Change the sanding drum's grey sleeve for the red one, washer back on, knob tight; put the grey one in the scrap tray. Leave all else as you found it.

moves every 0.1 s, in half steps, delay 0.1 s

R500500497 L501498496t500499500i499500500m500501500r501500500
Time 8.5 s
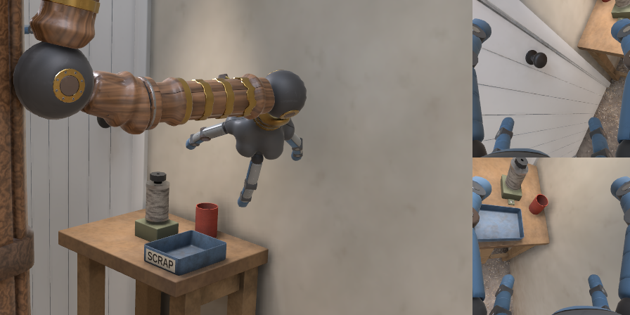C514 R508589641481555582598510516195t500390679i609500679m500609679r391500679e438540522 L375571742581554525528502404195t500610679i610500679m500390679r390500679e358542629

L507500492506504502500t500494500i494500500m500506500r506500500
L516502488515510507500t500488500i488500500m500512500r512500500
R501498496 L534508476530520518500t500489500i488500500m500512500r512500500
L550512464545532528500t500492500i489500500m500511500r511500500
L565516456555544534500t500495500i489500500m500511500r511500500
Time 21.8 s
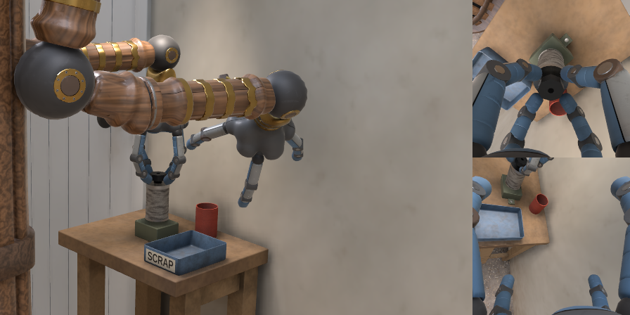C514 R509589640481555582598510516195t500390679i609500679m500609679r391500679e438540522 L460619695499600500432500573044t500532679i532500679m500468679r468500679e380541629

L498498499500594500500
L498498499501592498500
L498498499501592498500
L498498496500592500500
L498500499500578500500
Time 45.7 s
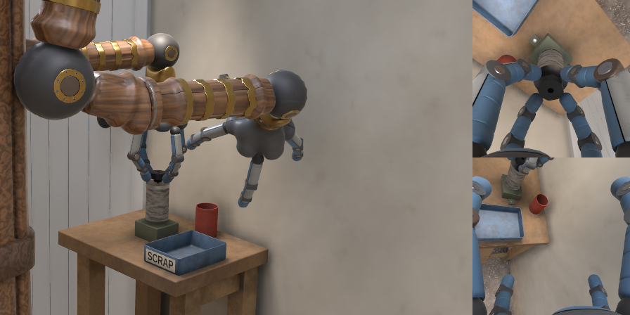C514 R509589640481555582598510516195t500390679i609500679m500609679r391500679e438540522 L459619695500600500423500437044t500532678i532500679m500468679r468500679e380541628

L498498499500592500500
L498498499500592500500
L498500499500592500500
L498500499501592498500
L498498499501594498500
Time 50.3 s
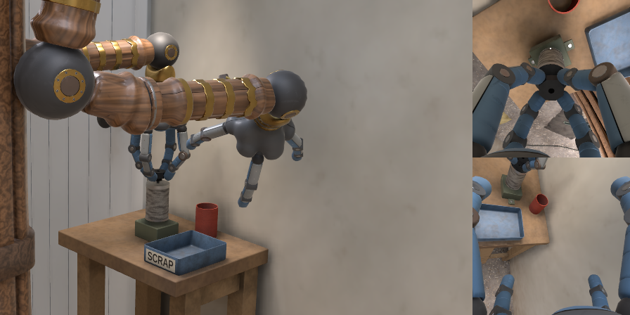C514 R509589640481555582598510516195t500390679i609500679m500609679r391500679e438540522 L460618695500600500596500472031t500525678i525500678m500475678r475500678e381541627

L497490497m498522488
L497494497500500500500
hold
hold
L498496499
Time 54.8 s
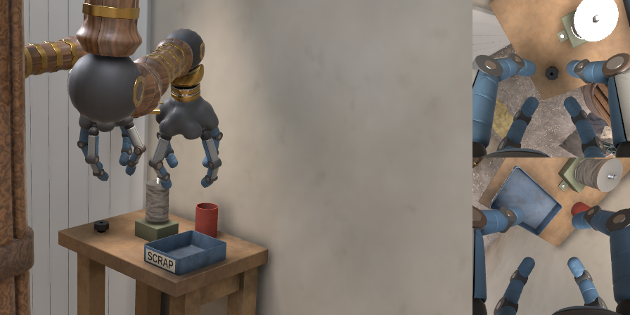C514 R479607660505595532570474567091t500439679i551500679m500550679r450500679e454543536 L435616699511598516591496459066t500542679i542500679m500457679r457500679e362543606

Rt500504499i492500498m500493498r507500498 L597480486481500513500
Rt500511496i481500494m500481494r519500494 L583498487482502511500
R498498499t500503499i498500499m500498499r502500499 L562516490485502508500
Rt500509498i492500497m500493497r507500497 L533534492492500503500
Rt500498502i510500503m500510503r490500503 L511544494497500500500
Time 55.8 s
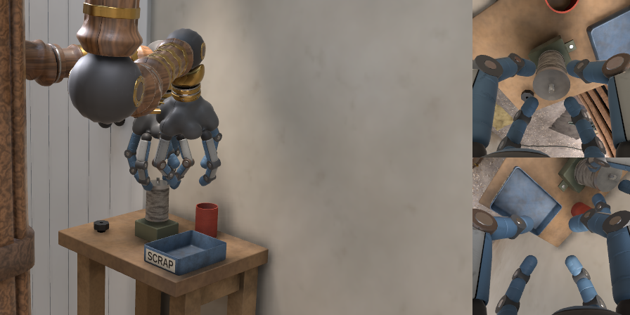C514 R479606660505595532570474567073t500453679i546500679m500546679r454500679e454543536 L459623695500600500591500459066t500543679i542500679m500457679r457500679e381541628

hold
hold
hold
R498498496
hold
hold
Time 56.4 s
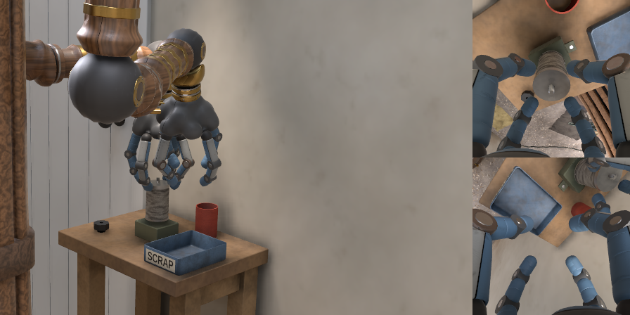C514 R479606660505595532570474567074t500453679i547500679m500547679r453500679e454543536 L460623695500600500591500459066t500543679i542500679m500457679r457500679e381541627

hold
R497498497 L498500499t500495500i495500500m500505500r505500500
L498502499
L500502497t500495500i495500500m500505500r506500500
L500502497t500495500i495500500m500505500r506500500
Lt500495500i495500500m500505500r506500500
Lt500499500i495500500m500505500r506500500
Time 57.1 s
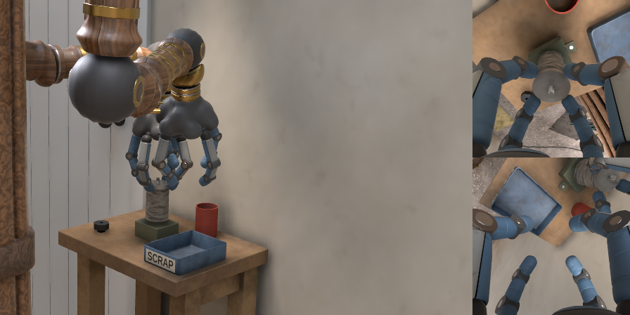C514 R479606660505595532570474567074t500453679i547500679m500547679r453500679e454543536 L460624695500600500591500459054t500536679i537500679m500463679r464500679e381541627

Lt500498499i496500498m500504498r504500498
L498500499t500493497i490500496m500510496r511500495
Lt500488495i484500493m500516493r517500492
Lt500487494i482500492m500518492r519500491
hold
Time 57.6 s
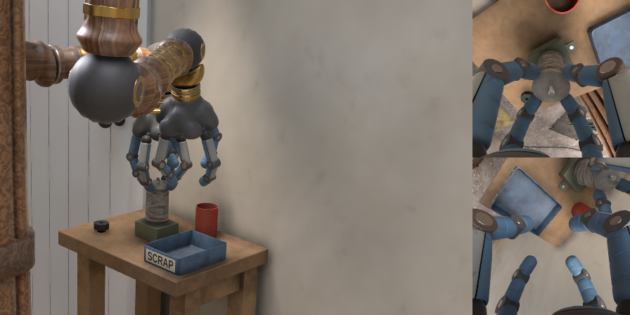C514 R479606660505595532570474567074t500453679i547500679m500547679r453500679e454543536 L460624695500600500591500459048t500534678i534500679m500466679r466500679e381541627

L500496497r518500492
L500484497
L498470499t500489495
L498454499
R498498499 L496442499500498500500
R494498510 L481444507503488497500
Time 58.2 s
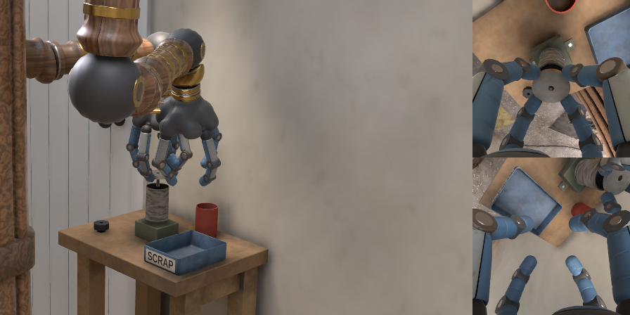C514 R479606660505595532570474567074t500453679i547500679m500547679r453500679e454543536 L459616695500600500591500459048t500534678i534500679m500466679r466500679e380542627

R483498525500498500500 L459458517505476494500
R469496548502498501500 L434490527506462487500
R459496568502500504500 L415520537509450481500
R451496582503500505500 L406536541508444478500
R449496586505498504500 L405538542507444477500
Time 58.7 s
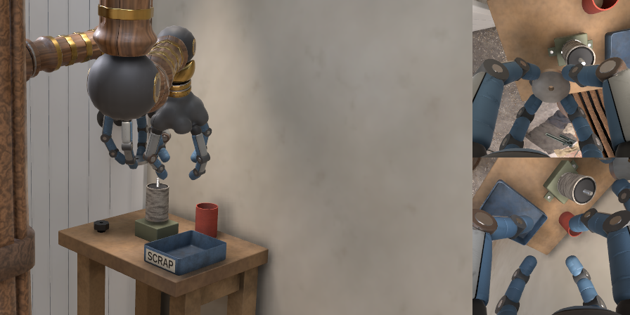C514 R472606673503595532570475567074t500453679i547500679m500547679r453500679e459543544 L444613703511599508599490492048t500534678i534500679m500466679r466500679e371543618

R451500584505498504500 L411534539506448478500
R453512578 L422530533504456480500
R466542555503498503500 L443522522503468484500
R479568530 L465512512504480490500
R492574509 L486504504504490495500
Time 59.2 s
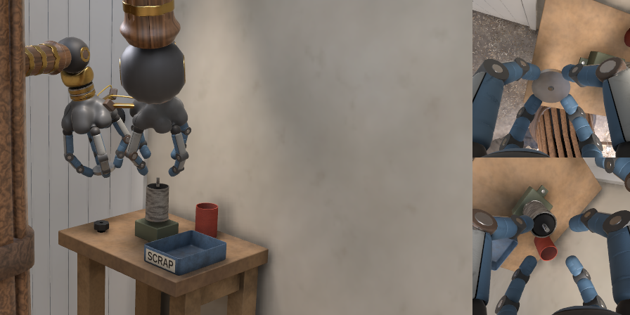C514 R460613693501594534570475567074t500453679i547500679m500547679r453500679e468540564 L424621713524595518591472531048t500534678i534500679m500466679r466500679e362543607

R498568499503500503500
R501552496
R502534494 L500496497
R501518496
hold
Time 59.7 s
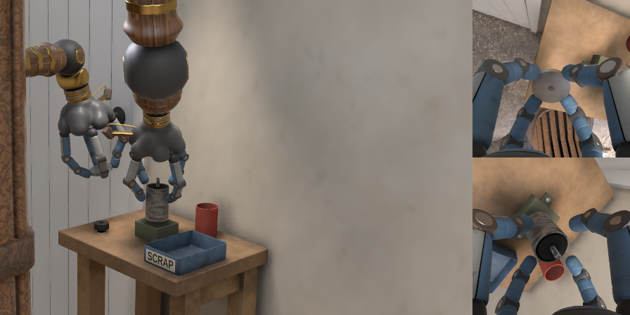C514 R459627694500594535570475567074t500453679i547500679m500547679r453500679e469540568 L423621713524595519590470533048t500534678i534500679m500466679r466500679e361543605

hold
hold
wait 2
R503498497 L503498497
L504498495i482501492r518501492
hold
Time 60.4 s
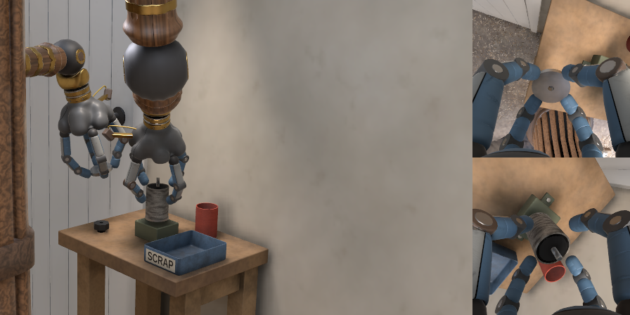C514 R460628694500594535570475567074t500453679i547500679m500547679r453500679e469540568 L423622713524595519590470533048t500534678i534500679m500466679r466500679e361543605

hold
L500496497
hold
R501500496t500505500i495500500m500495500r505500500
R501504496
R501508496t500505500i495500500m500495500r505500500
R500508497t500505500i495500500m500495500r505500500
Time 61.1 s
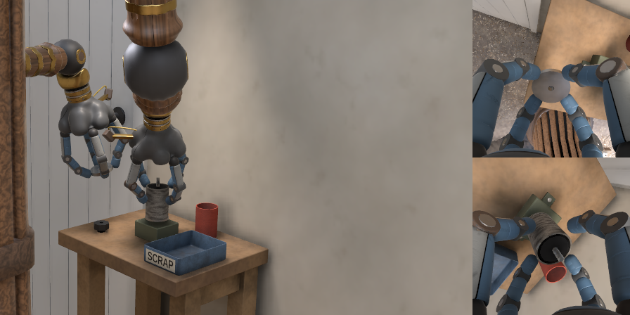C514 R460629694500594535570475567065t500458679i543500679m500543679r457500679e469540568 L423621713524595519590470533048t500534678i534500679m500466679r466500679e361543605

R500504497t500505500i495500500m500495500r505500500
Rt500505500i495500500m500495500r505500500
R500500497t500505500i495500500m500495500r505500500
Rt500505500i495500500m500495500r505500500
Rt500502499i496500498m500496498r504500498
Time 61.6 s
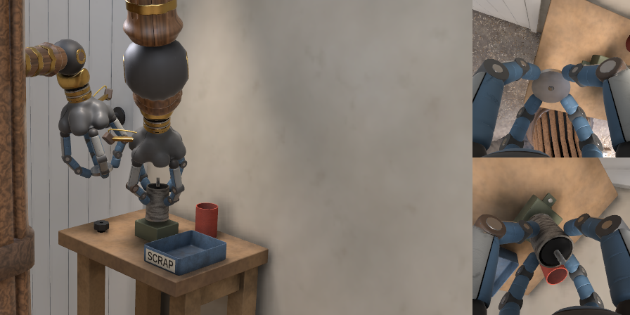C514 R460630694500594535570475567053t500465679i537500679m500537680r463500679e469540568 L423621713524595519590470533048t500534678i534500679m500466679r466500679e361543605

Rt500506497i490500495m500489495r510500495
R501492498t500511495i483500493m500483492r516500493
R501478498t500512494i482500492m500482492r517500492
R500456497i483501493r517500493
R500434497t500511495
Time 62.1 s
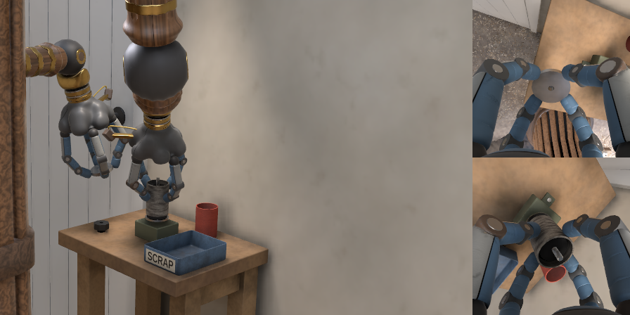C514 R460627694500594535570475567050t500466678i535500678m500535678r465500678e469540568 L423621713524595519590470533048t500534678i534500679m500466679r466500679e361543605

R503422497
R501422498
R502426494500492497500
R508430488498478493500
R519442469498470493500
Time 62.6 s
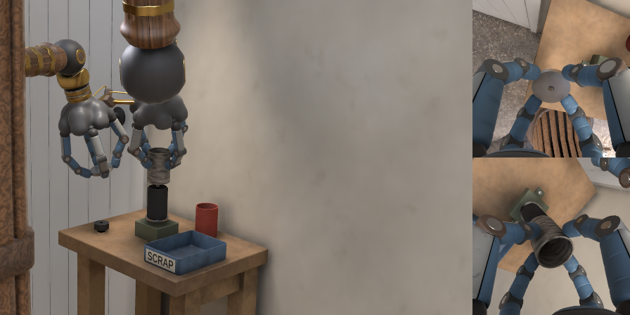C514 R460607693499594535566474570050t500466678i535500678m500535678r465500678e468540564 L423621713524595519590470533048t500534678i534500679m500466679r466500679e361543605

R534462442498468499500
R545482420497470503500 L501496496500500500500
R552498410496474507500
R553518411496478507500
R551534414496478507500 L498498499
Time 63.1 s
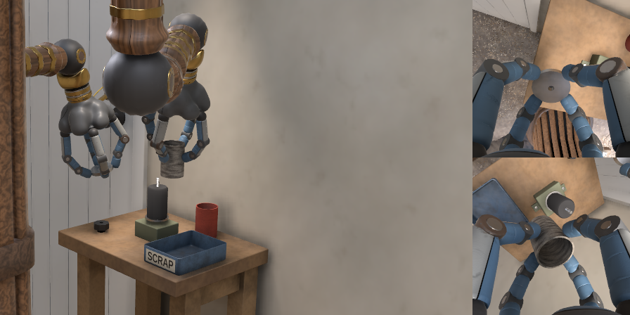C514 R471600675488594532545476586050t500466678i535500678m500535678r465500678e464543551 L423621713524595519590470533048t500534678i534500679m500466679r466500679e361543605

R543554426498476506500
R534574442500474503500
R523588462501476498500 Li482502492
R510590479502480494500
R504574493502486494500 L500498497
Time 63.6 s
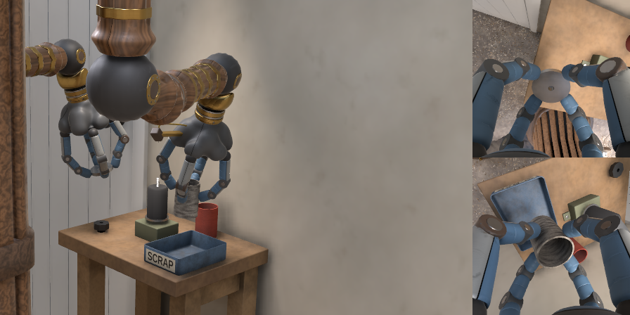C514 R479620660479594528524477594050t500466678i535500678m500535678r465500678e459544542 L423621713524595519590470533048t500534678i534500679m500466679r466500679e361543605

R501548496503492497500
R500526497501496498500
R498510496501498498500
hold
hold
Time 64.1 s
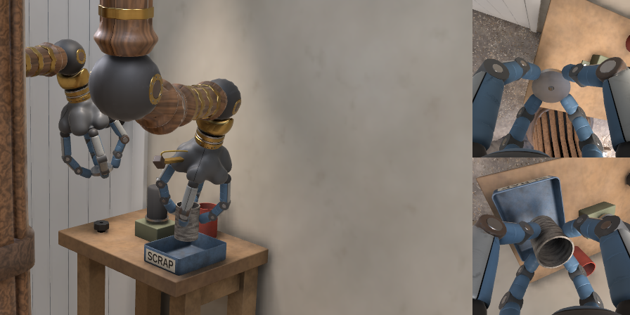C514 R480630659479593529517475595049t500466678i535500678m500535678r465500678e460543543 L423621713524595519590470533048t500534678i534500679m500466679r466500679e361543605

hold
hold
Ri484502493m501483493r517499493
R498498499
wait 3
R491498489498498499500
R484502478497498497500
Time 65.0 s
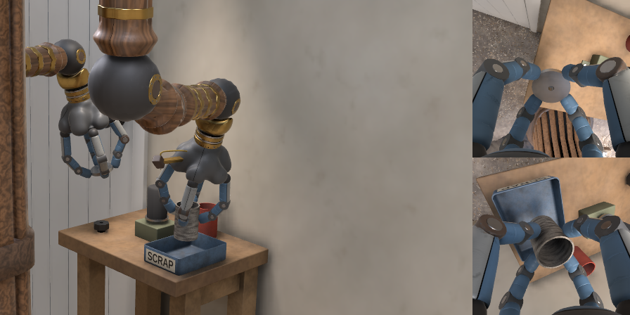C514 R479629659479594529518475595050t500466678i535500678m500535678r465500678e460543543 L423621713524595519590470533048t500534678i534500679m500466679r466500679e361543605

R483518477497498497500
R486534483497498497500
R492544488498498499500
R497546495
R500536497
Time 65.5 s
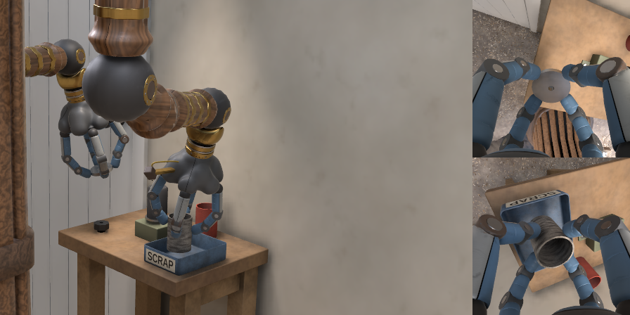C514 R476636655480595526515477596050t500466678i535500678m500535678r465500678e458544541 L423621713524595519590470533048t500534678i534500679m500466679r466500679e361543605

R501522498
R501508498
hold
hold
hold
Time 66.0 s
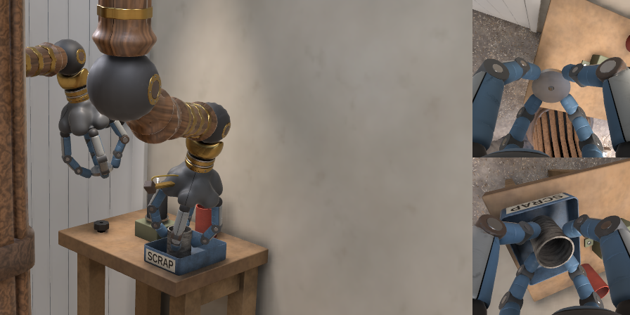C514 R476642655480595526515477596050t500466678i535500678m500535678r465500678e459543542 L423621713524595519590470533048t500534678i534500679m500466679r466500679e361543605

R500500497t500508497i488502495m501487495r513499495
R500500497501498498500t500503499i496501499m500495499r504500499
Rt500499500i501500500m500501500r499500500
Rt500499500i501500500m500501500r499500500
Rt500498500i501500500m500501500r498500500
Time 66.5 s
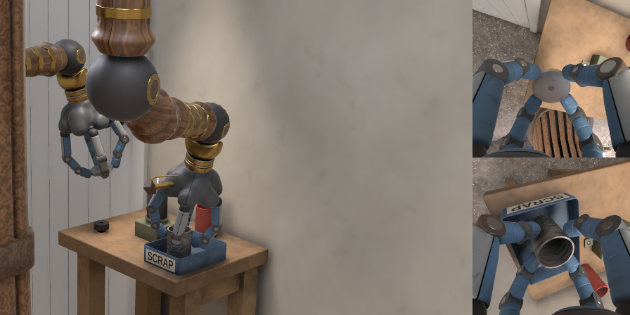C514 R476642655481595526514476596053t500465678i537500679m500537679r464500679e459543542 L423621713524595519590470533048t500534678i534500679m500466679r466500679e361543605

R498496499t500498500i502500500m500502500r498500500
R500486500t500494500i505500500m500505500r495500500
R501470498i505500500
R501448498500498500500
R500432503t500498500r498500500
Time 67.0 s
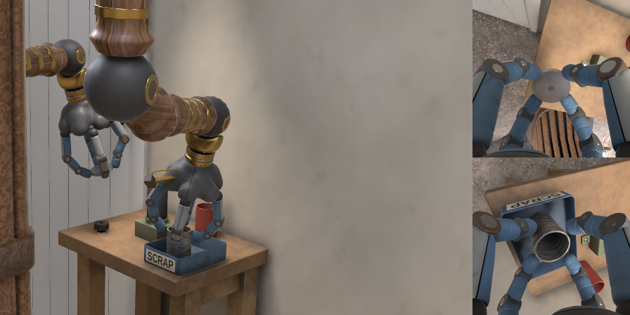C514 R476637655481595526514476596064t500459678i541500679m500542679r459500679e458544541 L423621713524595519590470533048t500534678i534500679m500466679r466500679e361543605

R503434521503496497500 Li482501491r517501492
R510446543507494495500
R516468570511494494500
R522490588512498492500
R524502592514500493500
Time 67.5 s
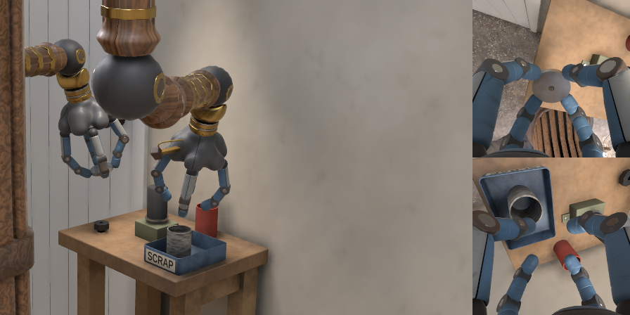C514 R479624668484594531509470595066t500457678i542500679m500543679r457500679e461543545 L423621713524595519590470533048t500534678i534500678m500466678r466500679e361543605

R524502592514498493500
R522502593514498493500
R522502591514500493500
R520504581514500493500
R518506568511498494500e535480554
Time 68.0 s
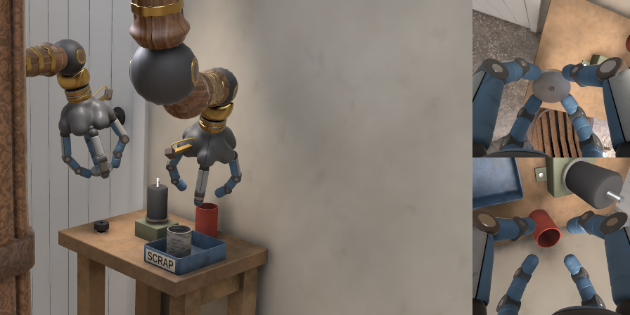C514 R486626694489591541506459591066t500457678i542500679m500543679r457500679e472540563 L423621713524595519590471533048t500534678i534500678m500466678r466500679e361543605

R511514542508496494500
R507518517505494494500
R500512500
hold
hold
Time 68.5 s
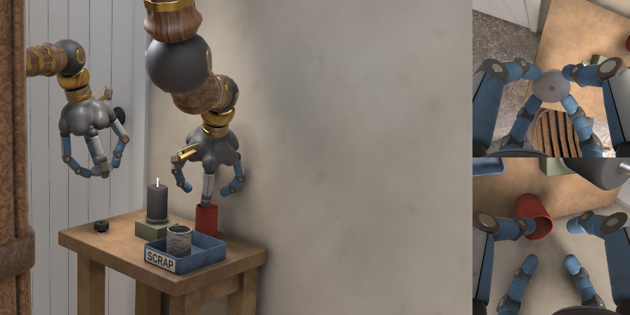C514 R488629703492589545501455589066t500457678i542500679m500543679r457500679e477537572 L423622713524595519590470533048t500534678i534500678m500466678r466500679e361543605

hold
R505508494t500497500i504500500m500503500r497500500
R508520491502502501500t500496500m500504500r496500500
R507538492
R502550494
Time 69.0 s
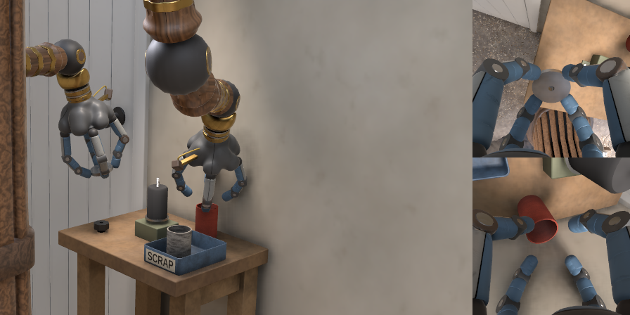C514 R489632702492589545502455589072t500454678i546500679m500546679r455500679e477537571 L423621713524595519590470533048t500534678i534500678m500466678r466500679e361543605

R500542497
R500528497
R501512496
hold
hold
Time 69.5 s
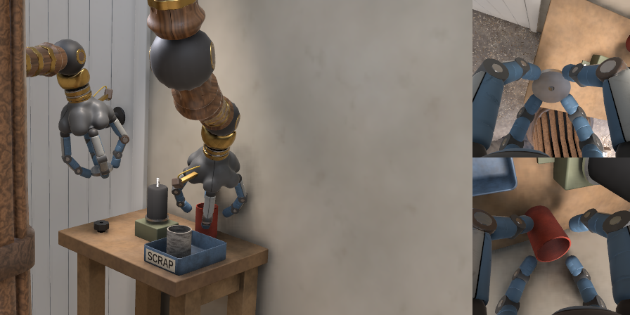C514 R489641701492589546502454589074t500453678i546500679m500547679r454500679e479536575 L423622713524595519590470533048t500534678i534500678m500466678r466500679e361543605

R500498497
R500500497t500502500i498500500m500497500r503500500
R498504499t500504500i495500500m500495500r505500500
R498506499m500495500
R500504497498500499500t500504500i495500500m500494500r505500500
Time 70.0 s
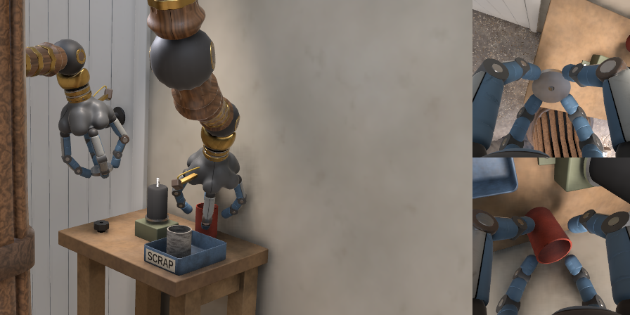C514 R489642701492589545502454589067t500456678i543500679m500543679r457500679e479536575 L423621713524595519590470533048t500534678i534500678m500466678r466500679e361543605

R500504497t500504500i495500500m500495500r505500500
Rt500504500i495500500m500494500r505500500
Rt500504500i495500500m500494500r505500500
R500498497t500499500i495500500m500499499r505500500
Ri495500500r505500500
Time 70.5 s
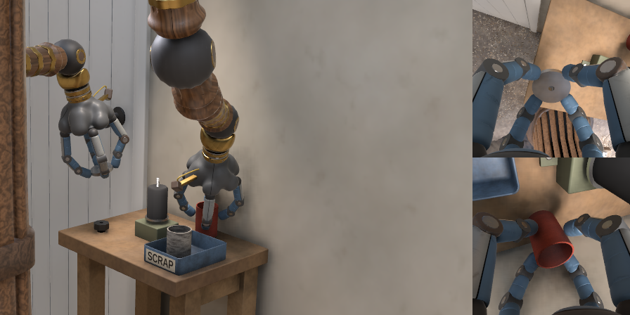C514 R489643701492589545501455589056t500461679i536500679m500537680r464500679e479536576 L423621713524595519590470533048t500534678i534500678m500466678r466500679e361543605

Rt500501500i499500500m500498499r501500500
Rt500505499i495500498m500492498r506500498
Rt500509497i489500495m500486495r511500495
Rt500510496i485500493m500483493r515500493
R500486497m500485494
R500470497
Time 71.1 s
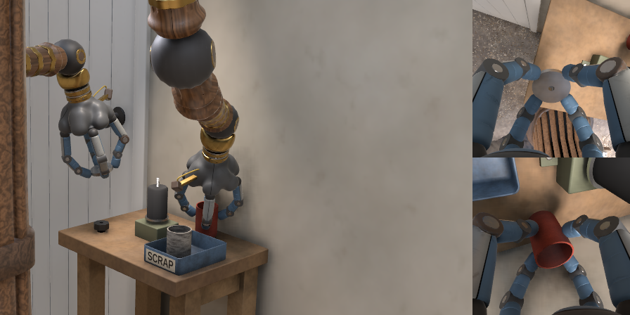C514 R489643701492589545501455589053t500462678i534500678m500535678r466500678e479536576 L423621713524595519590470533048t500534678i534500678m500466678r466500679e361543605

R500444497500502503500m500487495
R500422497
R498406499500502500500
R494402498499504502500 Li483501492
R483402496499506502500
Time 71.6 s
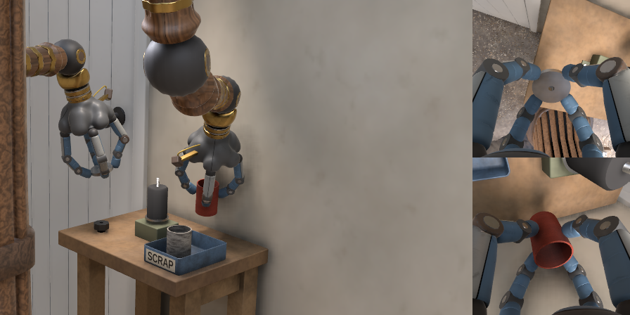C514 R489626701492589545503455589051t500463678i534500678m500534678r466500678e476538569 L423621713524595519590470533048t500534678i534500678m500466678r466500679e361543605

R468408491494506500500
R447422488491506498500
R428438482490506496500
R412458479489508498500
R409476480487508497500
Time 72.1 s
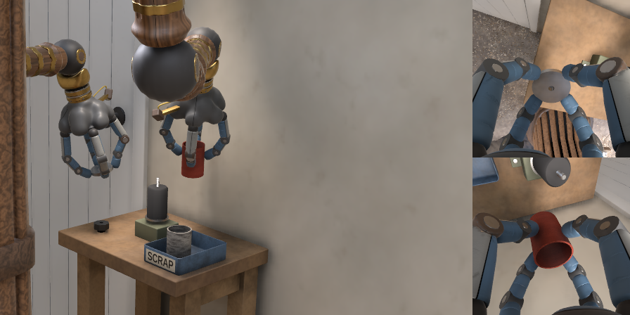C514 R477604698495591540508460591051t500463678i534500678m500534678r466500678e472540566 L423621713524595519590470533048t500534678i534500678m500466678r466500679e361543605

R424506481490508496500
R445532487493510499500
R471538491496508502500
R491528495499504502500
R498514496
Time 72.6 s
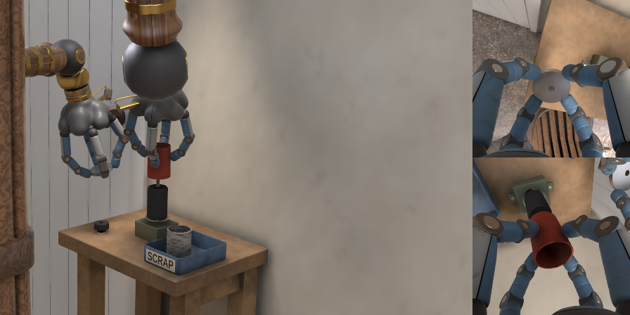C514 R460607695500595532516468593051t500463678i534500678m500534678r466500678e469540567 L423621713524595519590470533048t500534678i534500678m500466678r466500679e361543605

hold
hold
hold
hold
R501506498497500503500
R500514500495502503500
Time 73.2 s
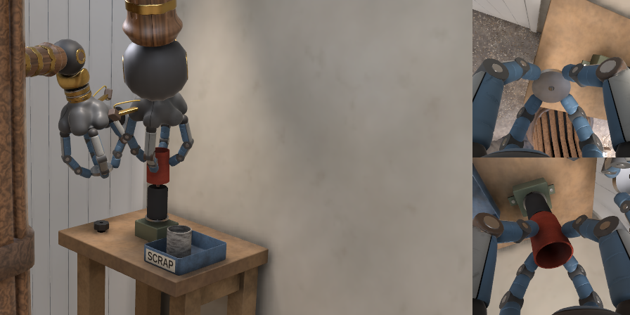C514 R459609694500595532516468593051t500463678i534500678m500534678r466500678e469540567 L423621713524595519590470533048t500534678i534500678m500466678r466500679e361543605

R500516500496500502500
R501520498
R501522498
R501528496
R500544497
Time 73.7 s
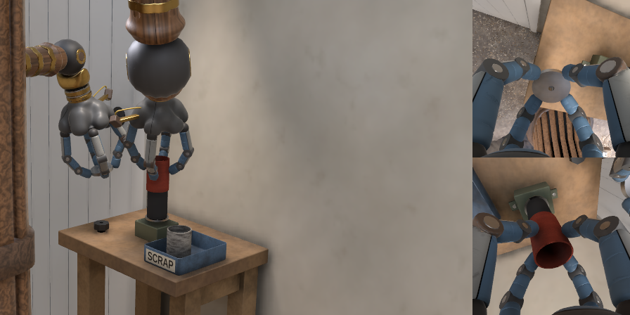C514 R460615695498596529517471594051t500463678i534500678m500534678r466500678e469539570 L423622713524595519590470533048t500534678i534500678m500466678r466500679e361543605

R500558497
R500554497
R500544494t500509496i487500495r513500494
R500530494
R498518496
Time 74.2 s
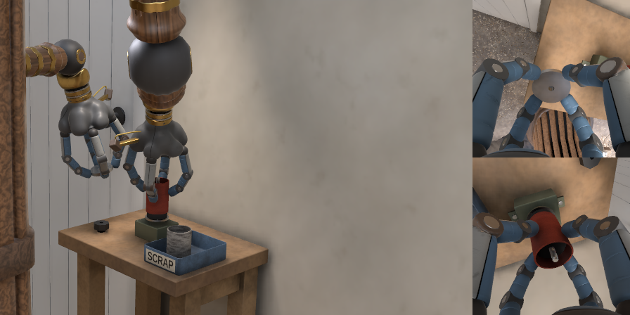C514 R460629695498596529517471594051t500463678i534500678m500534678r466500678e470538572 L423622713524595519590470533048t500534678i534500678m500466678r466500679e361543605

R500508497
hold
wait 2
Rt500507497i491500496m501490496r510500496
Rt500502499i497500499m500496499r504500499
Rt500499500i501500500m500501500r499500500
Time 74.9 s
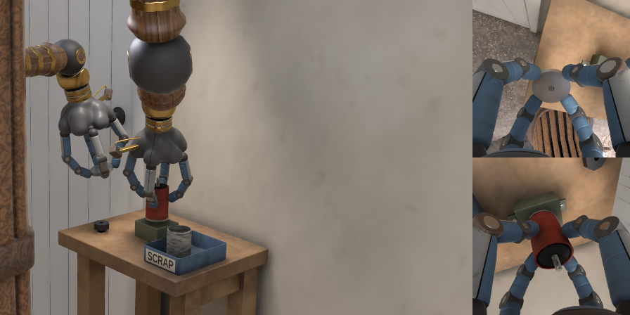C514 R460631695498595530517471594052t500463678i534500678m500534678r466500678e470538573 L423621713524595519590470533048t500534678i534500678m500466678r466500679e361543605

Rt500499500i501500500m500501500r499500500
Rt500498500i502500500m500502500r498500500
R500496497t500498500i502500500m500502500r498500500
R500482497t500494500i507500500m500507500r493500500
R500464497t500493501i510500500m500509500r491500500
R500438497t500495501m500508500r492500500 Li484501493r518501492
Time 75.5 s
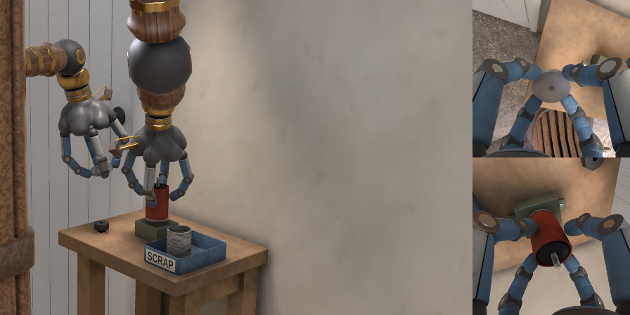C514 R459629695498595530517471594063t500457678i540500678m500540679r460500678e470538573 L423622713524595519590470533048t500534678i534500678m500466678r466500679e361543605

R502416494 L501496496
R509406487 L512494492500506503500
R521412473500500497500t500499500 L525490487499514507500
R537444448 L547482477498526514500
R553476424498500496500 L567478465499538520500
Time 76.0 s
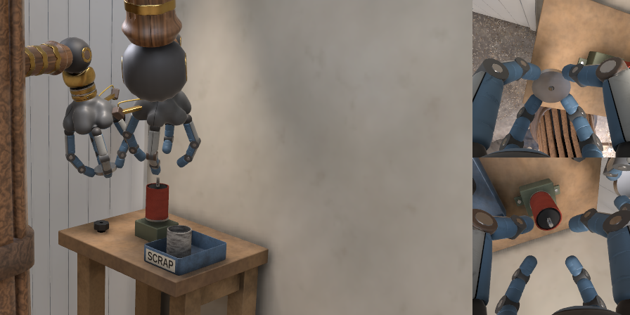C514 R462607691499595530516470594073t500454679i546500678m500546679r454500679e468540566 L427620711522596517593474526048t500534678i534500678m500466678r466500679e362543606

R563494412500502494500 L584472461497548521500
R566500409501502493500 L590470457494552522500
R563504409500502494500 L590470457492554522500
R563504412498502493500 L588474460490552521500
R561504415498502493500 L574488466491544516500
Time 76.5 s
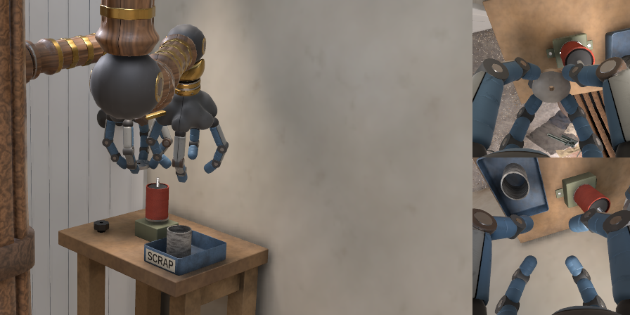C514 R480606667503595530516469594073t500453679i546500678m500546679r454500679e460543545 L450614700507600505598494480048t500534678i534500678m500466678r466501679e371543618

R555504421500502494500 L555502473492534512500
R540504439500502494500 L530516484495518506500
R523502462 L509522492497506500500
R510500482 L500516497
hold
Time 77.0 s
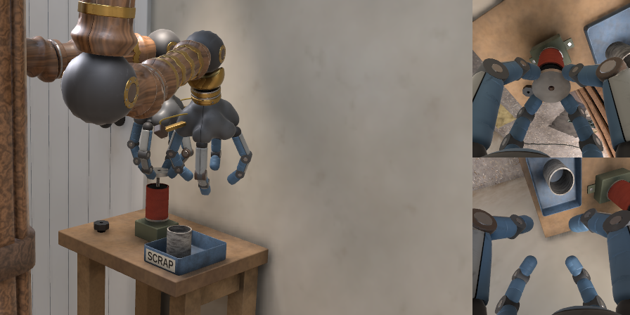C514 R491607651507595530516469594073t500453679i546500678m500546679r454500679e452543532 L460617695499600500591501459048t500534678i534500678m500466678r466501679e381541627

hold
hold
hold
hold
L497498497
hold
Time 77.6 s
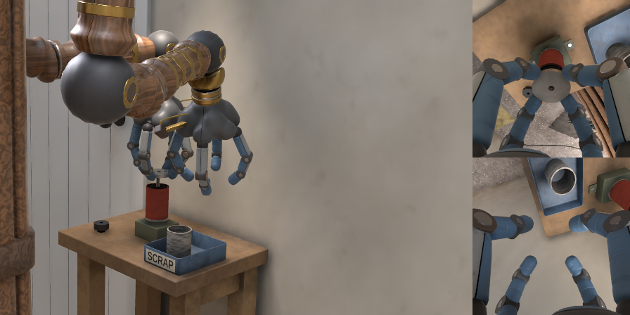C514 R491607651508595530516469594073t500453679i546500678m500546679r454500679e452543531 L460617695500600500591500460048t500534678i534500678m500466678r466501679e381541627

hold
hold
L497504497
L497510497
L497516497
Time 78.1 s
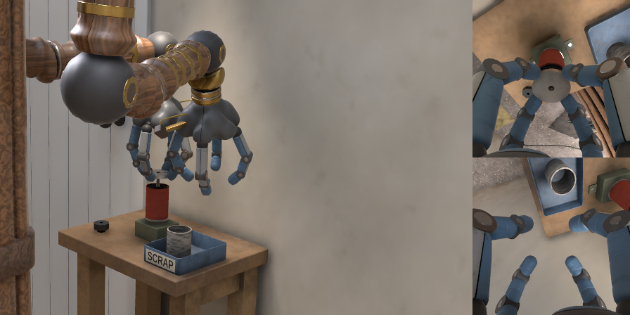C514 R491607651508595530516469594073t500453679i546500678m500546679r454500679e452543531 L459618695500600500591500460048t500534678i534500678m500466678r466501679e380541627

L500518497
L500520497
L498520499
L498512499
hold
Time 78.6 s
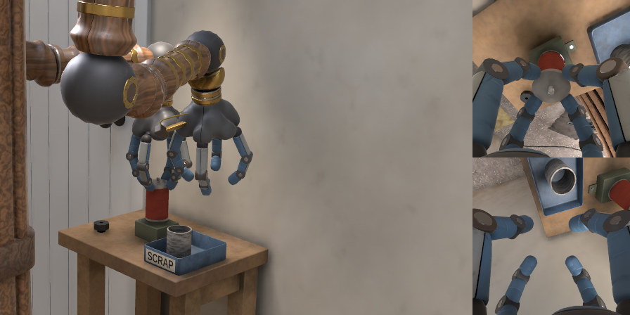C514 R491607651508595530516469594073t500453679i546500678m500546679r454500679e452543531 L459624695500600500592500460048t500534678i534500678m500466678r466501679e381541627

hold
Lt500491496i488502495m500513494r514500494
Lt500497499i496501499m500505499r505500499
Lt500501500i501500500m500499500r499500500
Lt500501500m500499500r499500500
L498500499500498500500t500501500i501500500m500498500r498500500
L498496499t500502500i502500500m500498500r498500500
